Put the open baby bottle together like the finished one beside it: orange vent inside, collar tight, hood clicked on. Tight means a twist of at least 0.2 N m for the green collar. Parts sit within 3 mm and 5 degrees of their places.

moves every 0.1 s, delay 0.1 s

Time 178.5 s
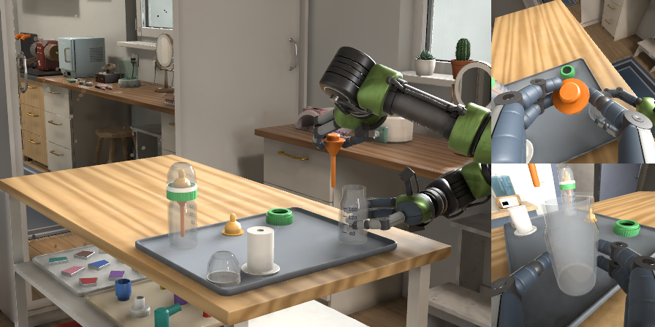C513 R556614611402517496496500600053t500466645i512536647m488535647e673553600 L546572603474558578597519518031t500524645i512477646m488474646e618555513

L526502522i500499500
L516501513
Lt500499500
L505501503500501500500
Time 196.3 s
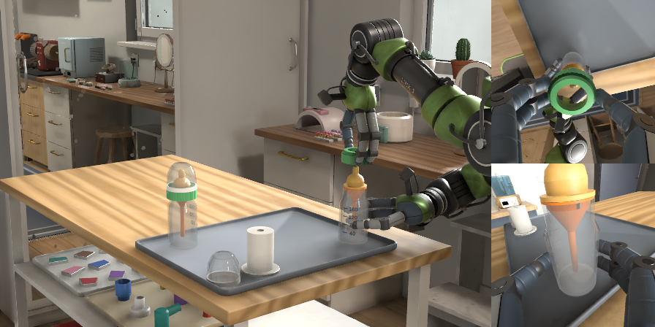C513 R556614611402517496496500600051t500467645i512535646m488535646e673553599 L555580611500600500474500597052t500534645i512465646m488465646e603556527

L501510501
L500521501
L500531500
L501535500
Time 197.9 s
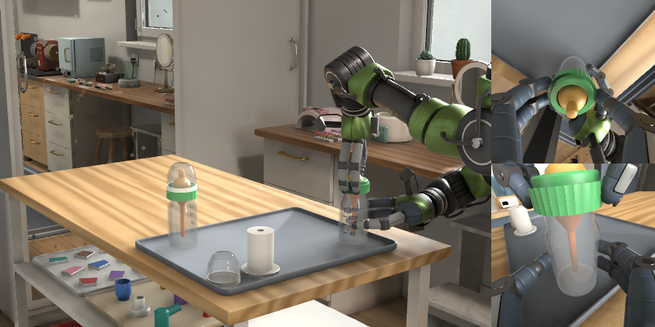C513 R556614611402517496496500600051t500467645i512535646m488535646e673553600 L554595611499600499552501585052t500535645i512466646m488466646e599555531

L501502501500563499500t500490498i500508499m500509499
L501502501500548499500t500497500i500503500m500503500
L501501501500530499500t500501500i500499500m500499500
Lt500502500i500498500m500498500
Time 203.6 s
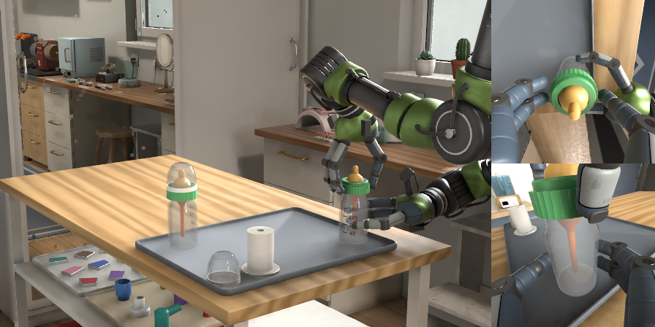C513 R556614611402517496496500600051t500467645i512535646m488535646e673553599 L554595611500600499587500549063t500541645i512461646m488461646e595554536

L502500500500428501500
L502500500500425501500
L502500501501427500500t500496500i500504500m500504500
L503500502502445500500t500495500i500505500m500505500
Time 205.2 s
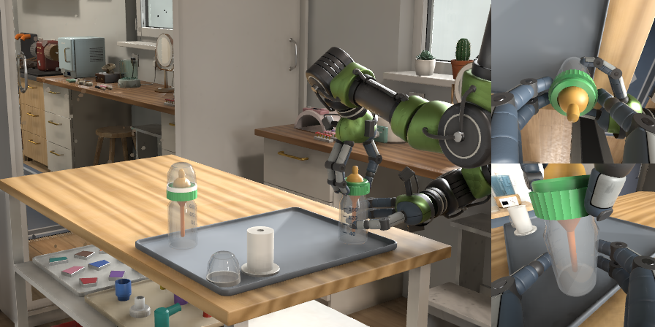C513 R556614611402517496496500600051t500467645i512535646m488535646e673553599 L554596611499600500587501549053t500537645i512466646m488466646e594554538

L502500500500503500500t500503500i500497500m500496500
L501500500500479500500t500504500i500496500m500496500
L501501500500455501500t500503500
L502501500499437501500t500501500i500497500m500497500
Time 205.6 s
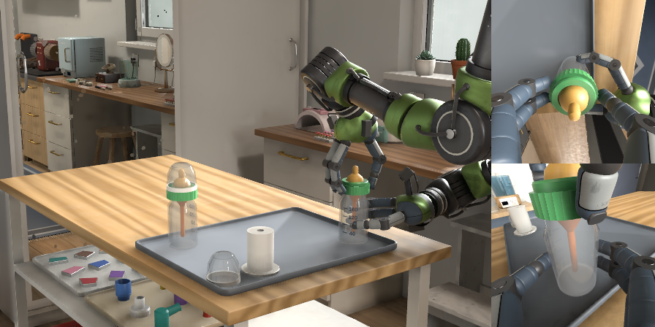C513 R556614611402517496496500600051t500467645i512535646m488535646e673553599 L554596611500600500586500550061t500540645i512463646m488462646e595554536

L503501500500429501500i500498500
L503500500501425500500i500498500
L502500501501428500500t500496500i500504500m500504500
L502500502502445500500t500495500i500505500m500505500
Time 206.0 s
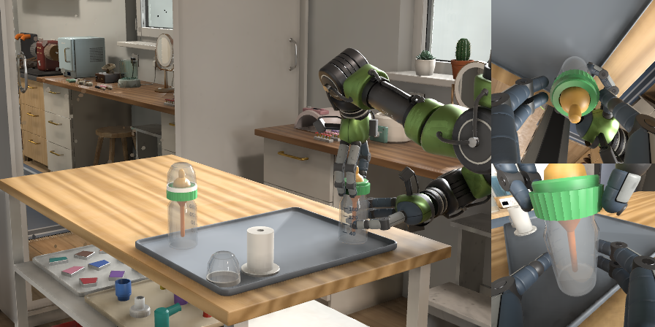C513 R556614611402517496496500600051t500467645i512535646m488535646e673553599 L554596611500600498538502593063t500541645i512461646m488460646e601556529

L502500502501466501500t500499500i500505500m500505500
Lt500499500i500500501m500501500
L502500501500498501500t500496500i500502500m500502500
L502501500500521500500t500490498i500506499m500506499
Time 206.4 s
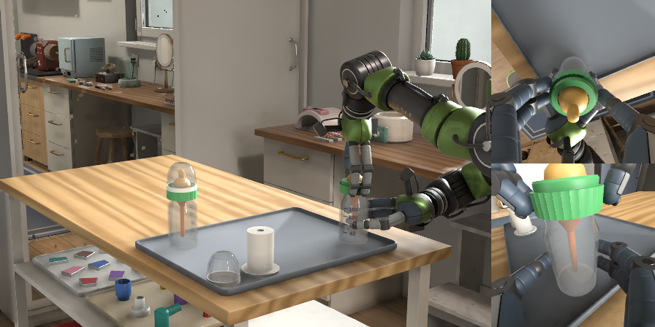C513 R556614611402517496496500600051t500467645i512535646m488535646e673553600 L554596611500600499490501599057t500538645i512465647m488465646e604556524

L502501500500545500500t500485497i500511498m500510498
L502501500500563499500
L501501501500572499500t500486497i500510498m500511498
L501501501500576499500t500486498m500510499
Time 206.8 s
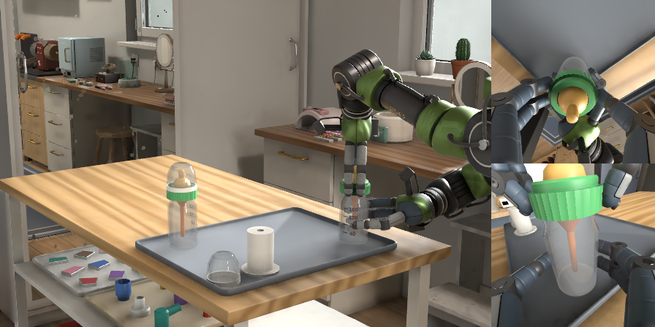C513 R556614611402517496496500600051t500467645i512535646m488535646e673553599 L554596611499600499534502594052t500536645i512467646m488466646e600556529

L501500501501574499500t500490498i500507499m500508499
L502500501501556498500t500497500i500502500m500502500
L502500500500535498500t500501500i500499500m500499500
L502500500500517499500t500502500i500498500m500497500
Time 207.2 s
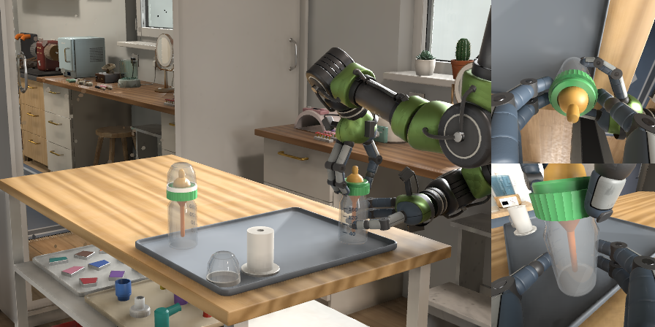C513 R556614611402517496496500600051t500467645i512535646m488535646e673553599 L554596611499600500585501553053t500536645i512467646m488466646e595554536

L502500500499504500500t500503500i500496500m500496500
L502500500499480500500t500503500i500496500m500496500
L501500501499456500500
Rt500530491i500472491 L502501500500437500500i500497500m500498500
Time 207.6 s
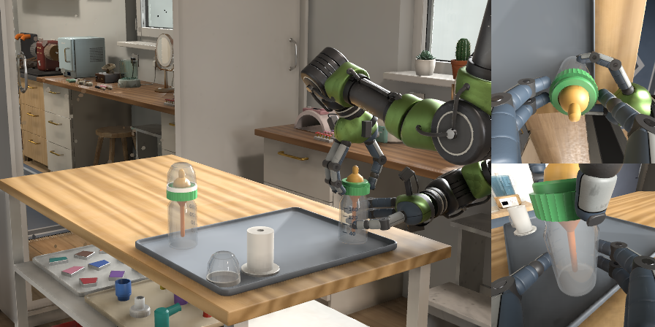C513 R556614611402517496496500600051t500467645i512535646m488535646e673553599 L554596611500600499587501550060t500540645i512463646m488462646e595554536

L502501500500428501500m500498500
L502501500501425501500
L502500501501428501500t500496500i500504500m500504500
L502500502502445501500t500495500i500505500
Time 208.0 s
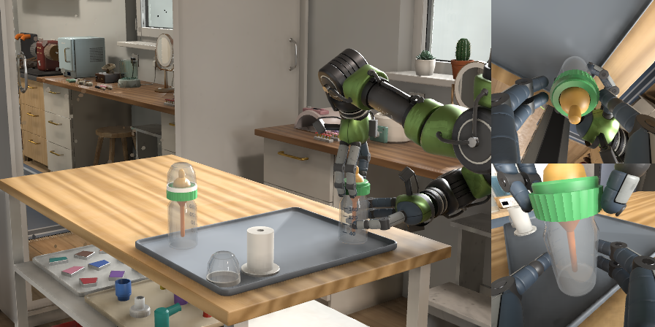C513 R556614611402517496496500600051t500467645i512535646m488534646e673553599 L554596611500600498528502596063t500541645i512461646m488461646e602556527

L502500502502466501500t500500501i500505500m500505500
Lt500499500i500501500m500500501
L502500501500497500500t500495500i500503500m500503500
L502500500499521500500t500489498i500507499m500507499
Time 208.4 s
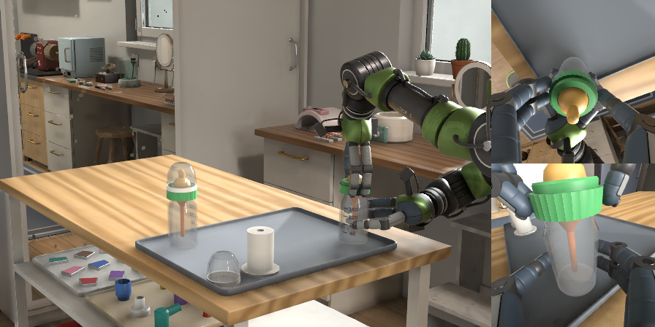C513 R556614611402517496496500600051t500467645i512534646m488534646e673553600 L554596611500600500490500600057t500538645i512465647m488464647e604556524

L502501500499545500500t500486497i500510498m500511498
L502501501500563500500
L502501501500572499500t500486497i500511498m500511498
L502501501501576499500t500486498
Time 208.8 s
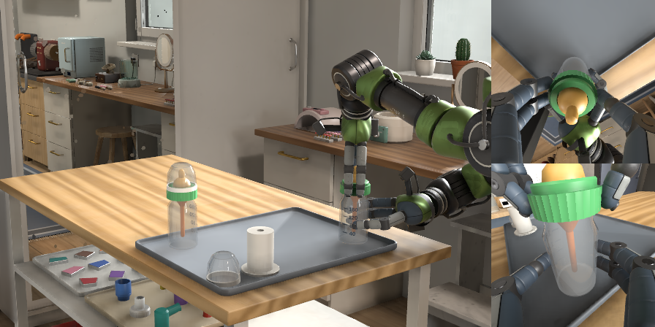C513 R556614611402517496496500600051t500466645i512534646m488534646e673553599 L554596611499600498534502594052t500536645i512467646m488466646e600556529

L501500501501574498500t500490499i500508499m500508499
L502500501500556498500t500497500i500502500m500503500
L502500501500535498500t500501500i500499500m500499500
Lt500502500i500498500m500498500
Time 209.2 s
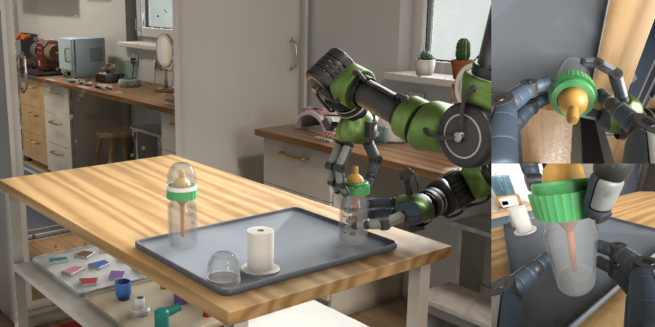C513 R556614611402517496496500600051t500466645i512534646m488534646e673553599 L554596611499600500588501548053t500537645i512467646m488466646e594554538

L502500500t500503500i500496500m500496500
Lt500503500i500496500m500496500
Li500496500
Lm500498500
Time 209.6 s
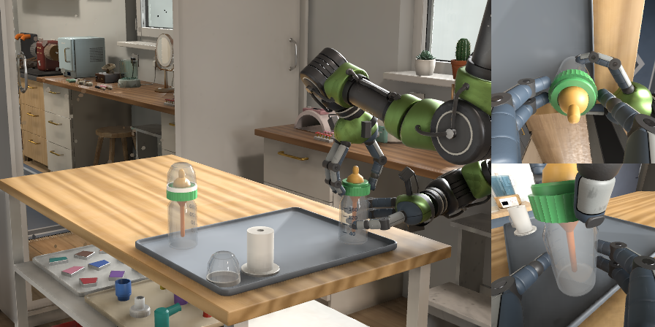C513 R556614611402517496496500600051t500466645i512534646m488534646e673553599 L554596611500600500592500540060t500540645i512463646m488462646e593554539

Li500498500
L501501500500497501500m500499500
L501501500500477501500
L501501500500455501500
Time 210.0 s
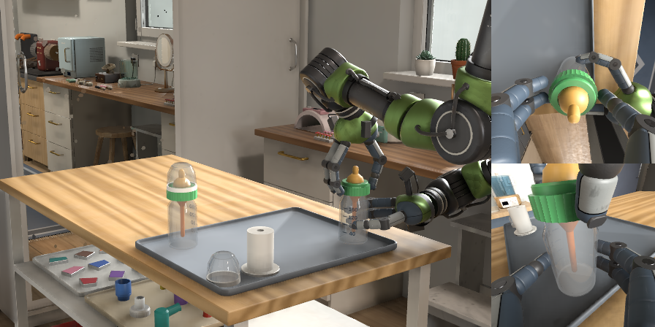C513 R556614611402517496496500600051t500466645i512534646m488534646e673553599 L554596611500600500591500542062t500540645i512461646m488461646e593554539

L502501500500437500500
Rt500532490i500474492m500474493 L502500500500428500500
L503500500500425500500
L502500501501428501500t500496500i500504500m500504500
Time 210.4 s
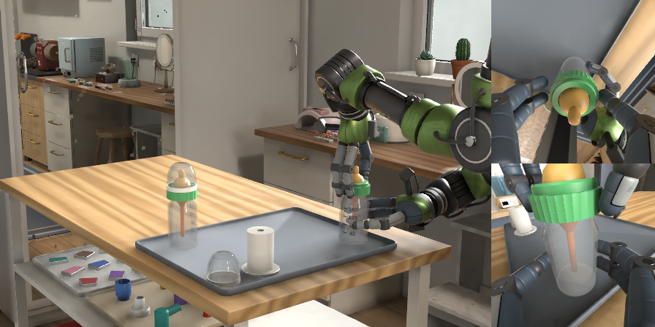C513 R556614611402517496496500600051t500466645i512534646m488534646e673553599 L554596611500600498547501588063t500540645i512460646m488460646e599555531

L503500502501446501500t500495500i500505500m500505500
L502500502502466501500t500495500i500505500m500505500
Lt500500501i500501500m500501500
L502501501500497500500t500497500i500502500m500502500
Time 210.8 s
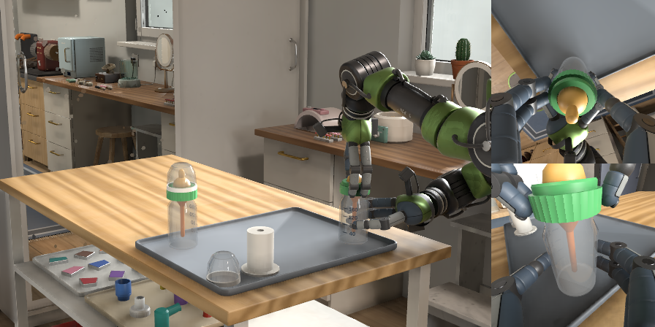C513 R556614611402517496496500600051t500466645i512534646m488534646e673553600 L554596611500600499492501600055t500537645i512465646m488464647e604556525

L502501500499521500500t500491498i500505499m500506499
L502501500499545500500t500486497i500509499m500510499
L502501501500563500500i500509499
L502501501500572499500t500487497i500511498m500511498
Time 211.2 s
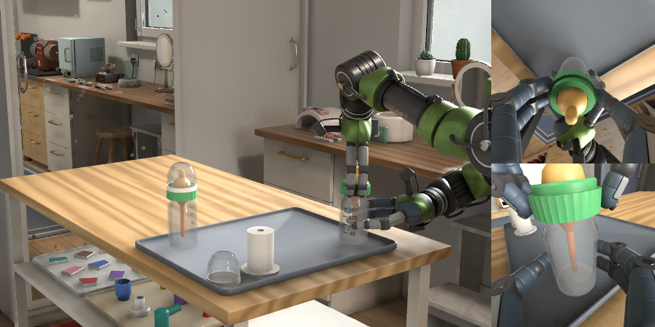C513 R556614611402517496496500600051t500466645i512534646m488534646e673553599 L554596611499600498525502597052t500535645i512466646m488466646e602556527

L501501501501576499500
L501501501501574498500t500490499i500507499m500508499
L502500501501556498500t500496500i500502500m500502500
L502500501500535498500t500501500i500499500m500499500
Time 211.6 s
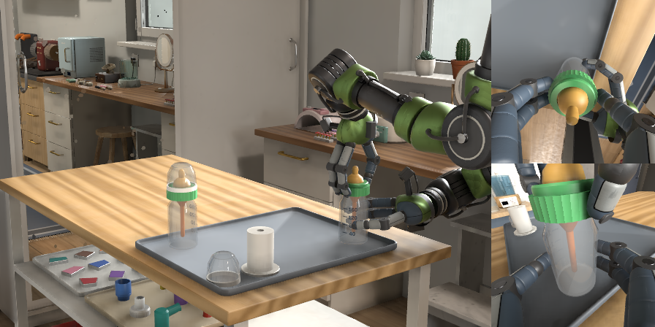C513 R556614611402517496496500600051t500466645i512534646m488534646e673553599 L554596611499600500585501553053t500536645i512467646m488466646e595554536

L502500500500517499500t500502500i500497500m500497500
L502500500500504499500t500503500i500496500m500496500
L501500500500480500500t500503500i500496500m500496500
L501501501499456500500
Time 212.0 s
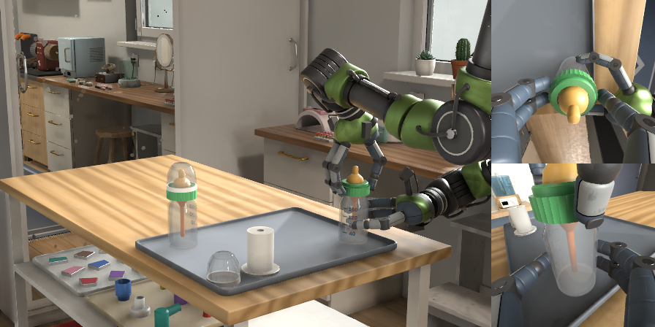C513 R556614611402517496496500600051t500466645i512534646m488534646e673553599 L554596611500600500589500545059t500539645i512463646m488462646e594554538

L501501500499437501500i500497500m500498500
L502501500500428501500
L503500500501425501500
L503500501501428501500t500496500i500504500m500504500
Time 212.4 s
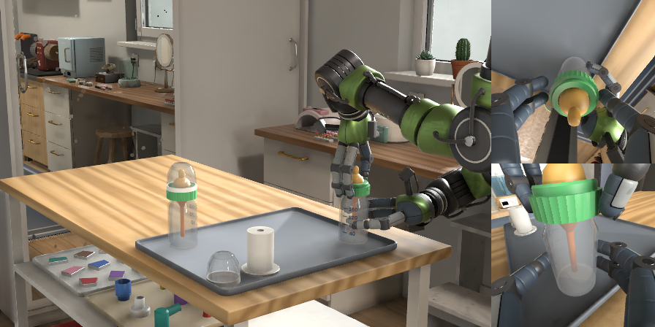C513 R556614611402517496496500600051t500466645i512534646m488534646e673553599 L554597611500600498538502593063t500540645i512460646m488461646e601556529

L502500502502445501500t500495500i500505500m500505500
L502500502502466501500t500499500m500505500
L502500502501484500500t500501500i500505500m500505500
L502500501500497500500t500498500i500501500m500502500
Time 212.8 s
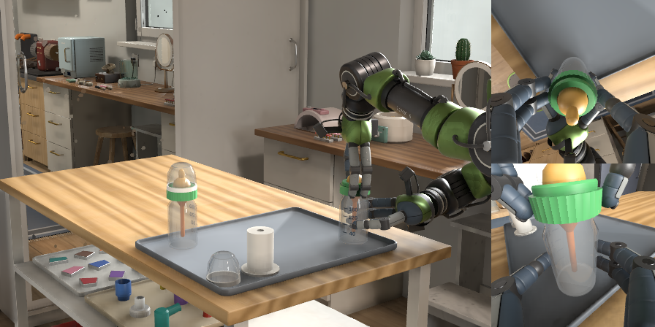C513 R556614611402517496496500600051t500466645i512534646m488534646e673553600 L554596611500600500491500600056t500538645i512465646m488465647e604556524

L502501501499521500500t500492499i500504499m500505499
L502501500499545500500t500486498i500508499m500509499
L502501501500563500500t500486498i500509499m500510499
L502501501501572499500t500486498i500510499m500511499
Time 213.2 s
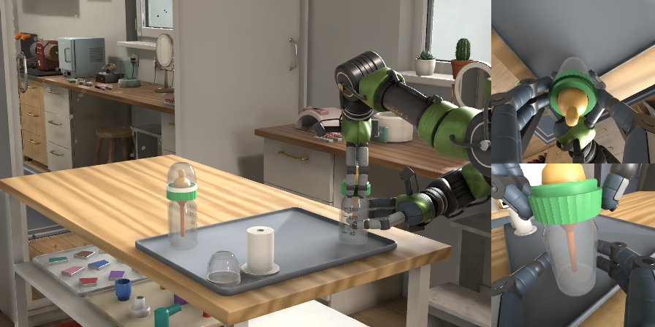C513 R556614611402517496496500600051t500466645i512534646m488534646e673553599 L554597611499600498525502597052t500536645i512467646m488466647e602556527

L501501501501575499500m500511498
L501501501500573498500
L501500501500554498500
L502500501500532499500
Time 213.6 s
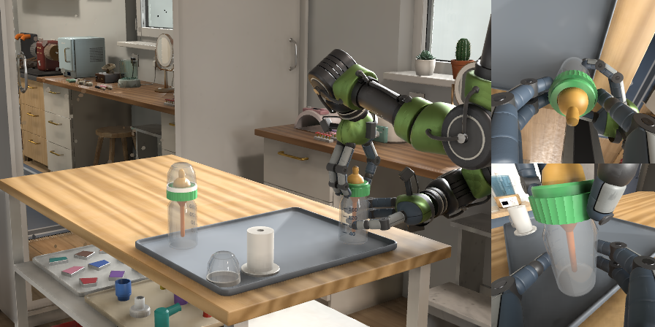C513 R556614611402517496496500600051t500466645i512534646m488534646e674553599 L554597611499600499585501553052t500536645i512467646m488466647e595554537

hold
R502500500500499500500
hold
hold
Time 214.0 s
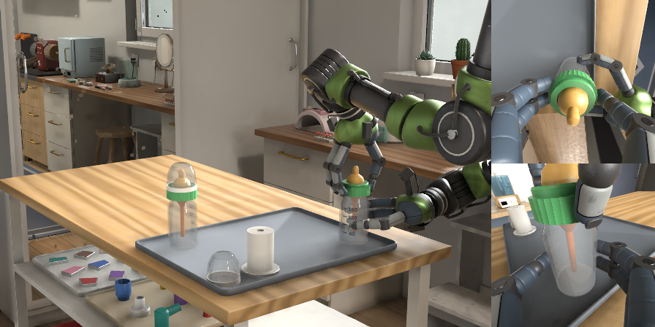C513 R556614611402518496496500600051t500466645i512533646m488534646e674553599 L554597611500600500590501543052t500536645i512467646m488466647e594554538

L501500501500507500500
L501500501500512500500
L501500500500513500500
hold
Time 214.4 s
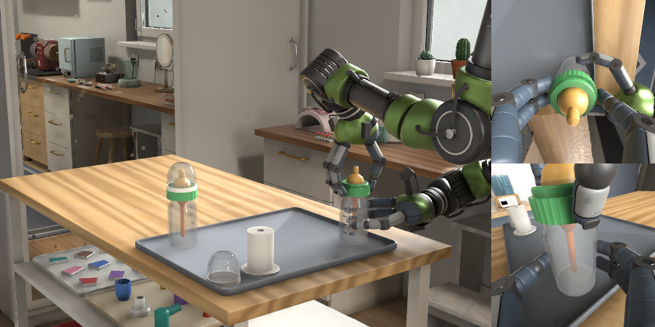C513 R556614611402518496496500600051t500466645i512533646m488534646e674553599 L554597611500600500593500536052t500536645i512467646m488466647e593554539

hold
hold
hold
R502501501 L502501501500503500500t500490498i500507499m500508499
L502501501500504500500t500496500i500502500m500503500
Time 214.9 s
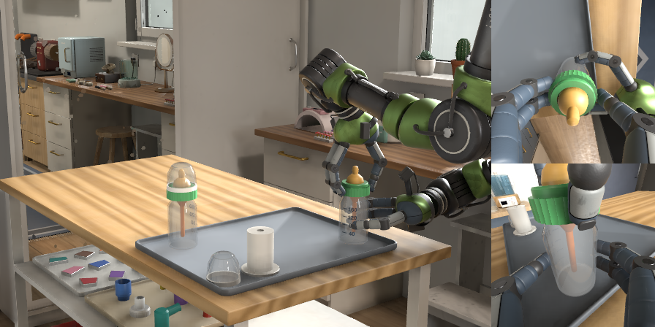C513 R556614611402518496496500600051t500466645i512533646m488534646e674553599 L554597611500600500594500533052t500536645i512467646m488466647e593554540

Lt500501500i500499500m500499500
Rt500533489i500475493m500475494 L501501501500499500500t500502500i500498500m500498500
L501501500500479500500t500503500i500497500m500497500
L501500500500459500500t500498500i500502500m500502500
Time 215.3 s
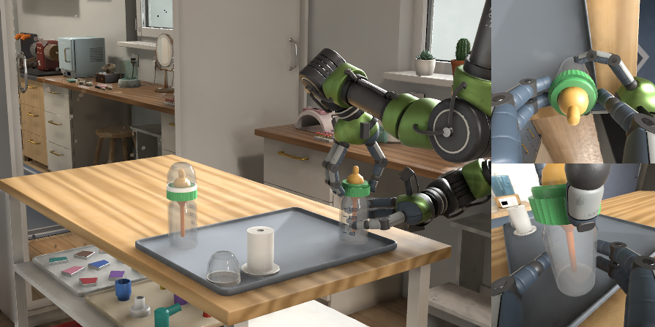C513 R556614611402518496496500600051t500466645i512534646m488534646e674553599 L554597611500600500595500532056t500538645i512465647m488464647e593554539

L502500500500459500500t500492499i500506499m500507499
L502500500500471500500t500486498i500510499m500511499
Lt500485497i500510498m500511498
L501501501500497500500i500510498m500512498
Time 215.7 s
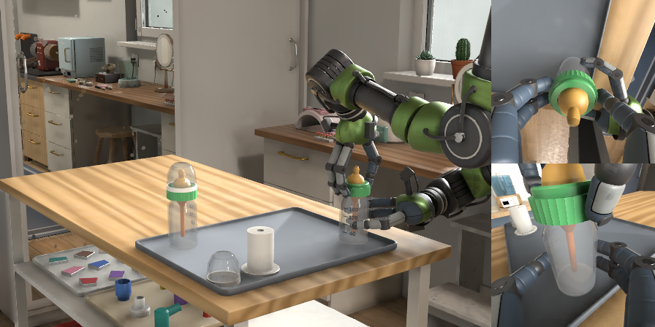C513 R556614611402518495495500600051t500466645i512534646m488534646e673553600 L554597611500600500576500565052t500536645i512467646m488465647e596555534

L501501501500517500500
L501501501500535500500
L502500500500535500500
L502500500
